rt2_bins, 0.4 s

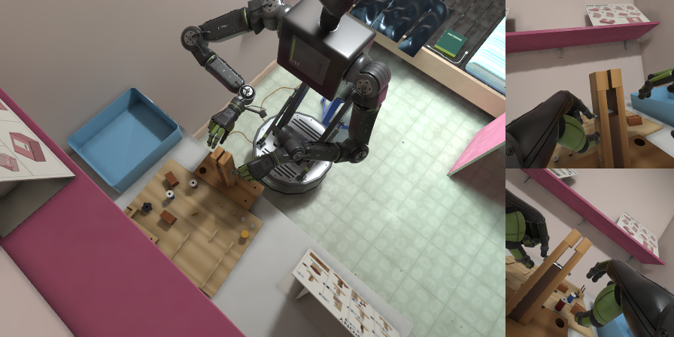R 495 -91 159, 76 10 -65, 64 8 76, 66, tips 15 6 125, 24 87 126, 6 88 126, -10 40 66, -21 39 60. L 523 45 152, 54 -55 -64, -79 -7 -61, 15, tips 15 -25 124, 15 -68 125, 7 -43 74, -10 -40 66, -21 -39 59. Base. Camera 803 361 1261, -27 -24 -93, -67 74 1

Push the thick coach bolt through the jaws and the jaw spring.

0 128 128 128 128 128 128 79 128 128 128 128 128 128 128 128 128 128 128 128 128 128 128 128 128 131 124 164 129 215 128 128 128 128 128 128 128 128 128 128 128 128 128 128 128 128 128 128
